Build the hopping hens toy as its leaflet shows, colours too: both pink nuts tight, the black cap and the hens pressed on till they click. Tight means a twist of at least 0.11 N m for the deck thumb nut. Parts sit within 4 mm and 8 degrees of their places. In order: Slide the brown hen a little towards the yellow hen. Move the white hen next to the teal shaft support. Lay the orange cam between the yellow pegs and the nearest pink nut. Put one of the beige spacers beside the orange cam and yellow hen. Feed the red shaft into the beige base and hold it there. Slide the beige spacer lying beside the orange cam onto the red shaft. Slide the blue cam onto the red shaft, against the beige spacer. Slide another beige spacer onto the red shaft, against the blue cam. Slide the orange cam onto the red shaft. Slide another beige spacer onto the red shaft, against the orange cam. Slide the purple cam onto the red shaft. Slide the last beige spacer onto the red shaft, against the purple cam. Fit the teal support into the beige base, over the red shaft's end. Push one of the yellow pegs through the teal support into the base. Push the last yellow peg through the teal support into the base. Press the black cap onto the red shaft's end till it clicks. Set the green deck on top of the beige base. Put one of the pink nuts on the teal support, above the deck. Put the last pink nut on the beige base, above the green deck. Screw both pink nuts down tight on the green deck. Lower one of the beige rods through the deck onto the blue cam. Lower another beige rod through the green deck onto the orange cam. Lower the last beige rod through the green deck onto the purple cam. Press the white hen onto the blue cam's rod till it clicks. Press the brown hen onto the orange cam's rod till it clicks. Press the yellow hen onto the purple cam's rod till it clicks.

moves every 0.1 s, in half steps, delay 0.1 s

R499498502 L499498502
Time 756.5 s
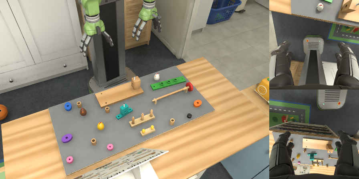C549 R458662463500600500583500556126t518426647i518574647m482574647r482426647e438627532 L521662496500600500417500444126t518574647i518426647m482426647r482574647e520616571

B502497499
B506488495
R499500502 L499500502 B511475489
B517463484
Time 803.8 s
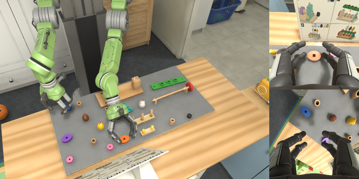C549 R424685386500600501593500464044t518470646i518530646m482529647r482471647e407623462 L496701362531570436410500457041t518528647i518471647m482471647r482529647e484632475

L588474538511528505500t500498500i500501500m500501500r500499500
L603490540512532503500t500489497i500513496m500513496r500487496
L604496541513534504500t500506502i500492503m500491503r500508503
L604500543514534502500
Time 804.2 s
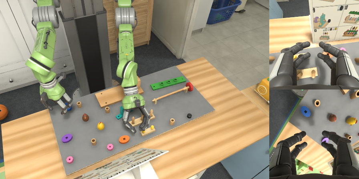C549 R424685386500600500593500464044t518470646i518530646m482529647r482471647e407622462 L512694368518575437404500474023t518520645i518481644m482482644r482518644e494633484

L602500542514534502500r500509503
L602500542515534501500
L600500541515532501500
L592508540515530501500
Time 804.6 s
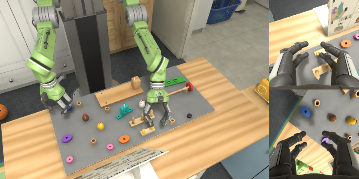C549 R424685386500600500593500463044t518470646i518530646m482529647r482471647e407622462 L533695376502582442400501498033t518525646i518476646m482476646r482524646e507630485

L579516534512526499500
L551524522507518499500
L526528515504510500500
L509520509
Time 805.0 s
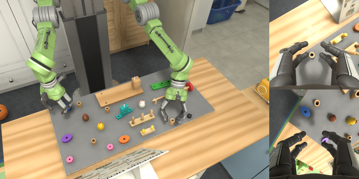C549 R424685386500600500593500464044t518470646i518530646m482529647r482471647e407622462 L549698383492586450401500516033t518525646i518476646m482475646r482525647e518626481

hold
L499500502
L499498502
hold
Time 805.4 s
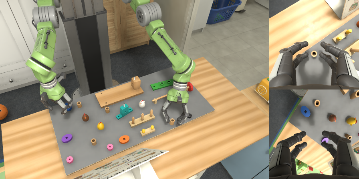C549 R424685386500600500593500464044t518470646i518530646m482529647r482471647e407622462 L550701383491586451402500518033t518525646i518476646m482475646r482525647e520625480

hold
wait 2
L496498503
hold
L497498501
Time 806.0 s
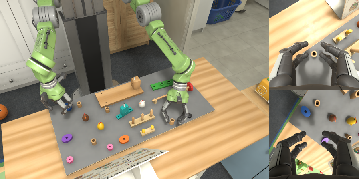C549 R424685386500600500593500464044t518470646i518530646m482529647r482471647e407622462 L550701383491587451402500518033t518525646i518476646m482475646r482525647e520626480

hold
hold
hold
L498512504
L498524504
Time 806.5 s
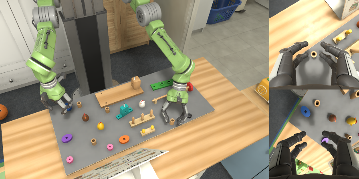C549 R424685386500600500593500464044t518470646i518530646m482529647r482471647e407622462 L550701383491587451402500518033t518525646i518476646m482475646r482525647e520625480

L498526504
L499516502
L499510502
L499502502
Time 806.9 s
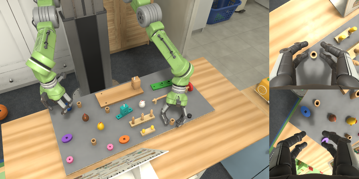C549 R424685386500600500593500464044t518470646i518530646m482529647r482471647e407622462 L550706383491587451402500518033t518525646i518476646m482475646r482525647e520626479

hold
hold
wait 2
Lt500496500i500504500m500505500r500495500
hold
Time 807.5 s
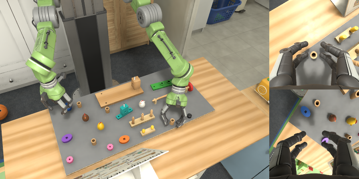C549 R424685386500600500593500464044t518470646i518530646m482529647r482471647e407622462 L550707383491586451402500518033t518525646i518476646m482475646r482525647e520626478

Lt500496500r500495500
Lt500496500i500504500m500505500r500495500
Lt500496500i500504500m500504500r500495500
Lt500496500i500504500m500505500r500495500
